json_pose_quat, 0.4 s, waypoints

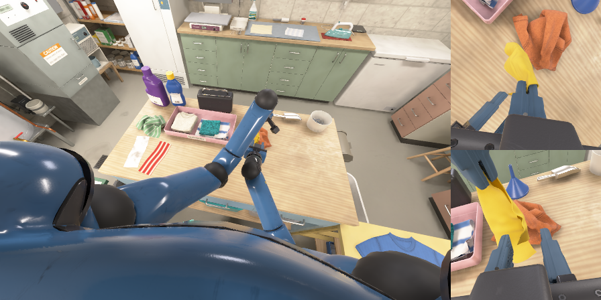R 556 -55 210, 90 -10 -43, -11 -99 0, 38. L 604 -30 291, 31 2 -95, 55 -82 17, 2. Base. Camera 98 15 850, 52 11 -85, 21 -98 0
{"right": {"position": [0.556, -0.055, 0.210], "rotation": [0.028, 0.845, -0.049, 0.531], "gripper": 0.038}, "left": {"position": [0.604, -0.030, 0.291], "rotation": [0.040, 0.940, 0.301, 0.154], "gripper": 0.002}, "base": [0.000, 0.000, 0.000]}

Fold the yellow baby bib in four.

{"right": {"position": [0.576, -0.058, 0.199], "rotation": [0.028, 0.845, -0.048, 0.531], "gripper": 0.035}, "left": {"rotation": [0.040, 0.940, 0.302, 0.154], "gripper": 0.000}}
